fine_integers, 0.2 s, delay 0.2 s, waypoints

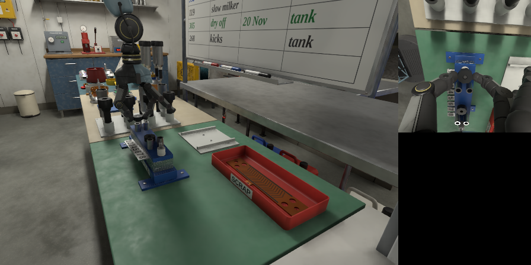R 667 116 122, 0 0 -100, 99 -15 0, 31, tips 0 -27 177, 30 125 157, 0 28 178, -30 122 159. Base. Camera 385 -614 380, 56 73 -40, 80 -60 1
66712,11587,12157,23771,20532,72,3121,0,-2700,17655,3034,12497,15654,0,2752,17837,-3034,12197,15949,0,0,0

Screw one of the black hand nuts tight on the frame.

66821,11515,12172,23773,20526,78,1199,0,457,16070,3034,11388,16524,0,-2260,15124,-3034,11254,16642,14,0,-9
